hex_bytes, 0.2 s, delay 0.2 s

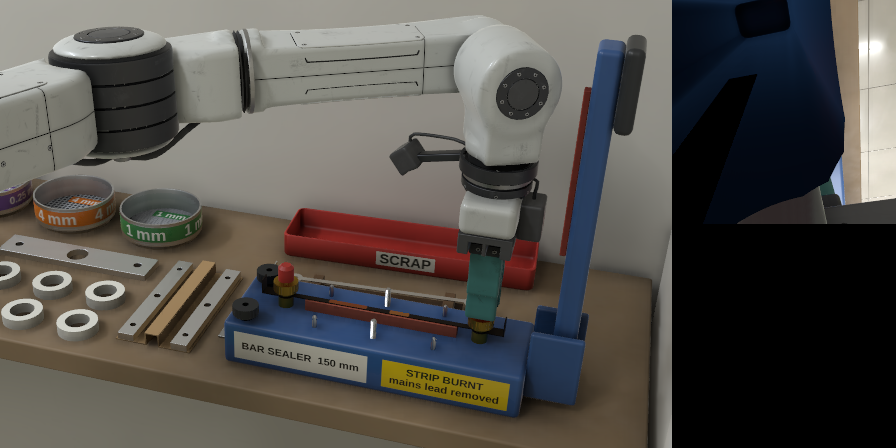R 155 521 817, 0 100 0, -28 0 -96, 16. Camera 618, 1 48 88, 100 -3 0

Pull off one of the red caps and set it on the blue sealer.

8017FF7C1800800800FFF
